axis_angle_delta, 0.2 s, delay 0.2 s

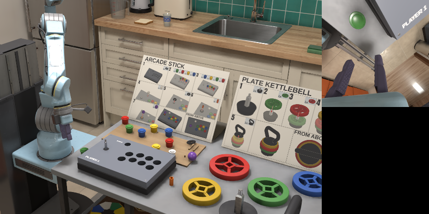R 320 -173 105, 28 -14 -95, 86 -40 32, 43. Camera 1314 -1195 912, -45 77 -44, 86 51 1

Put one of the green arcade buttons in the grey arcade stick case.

position: -0.4 1.8 -0.8; rotation: 0.36 -0.17 -0.92 48.3
